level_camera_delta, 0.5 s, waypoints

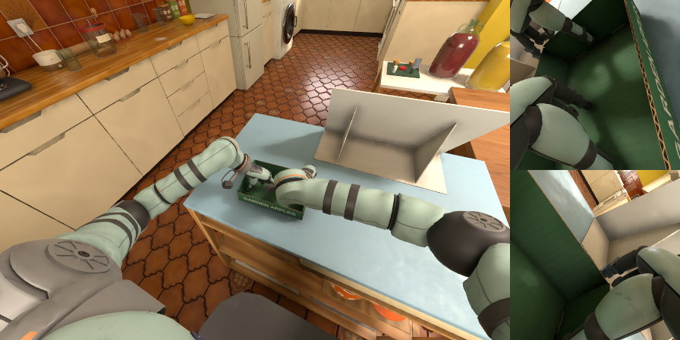R 146 510 371, 30 94 13, 43 -26 86, 57, tips 15 -6 104, 13 89 104, 5 37 60. L -10 536 378, 1 100 0, -100 1 -8, 59, tips 12 9 102, 12 -89 104, 5 -36 63. Base. Camera 545, -5 76 65, 100 6 0

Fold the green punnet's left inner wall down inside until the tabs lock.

R505515499497496496497t489502498i500500500m500499505 L497511502499499503499t501506498i499515503m500500500 B500500500
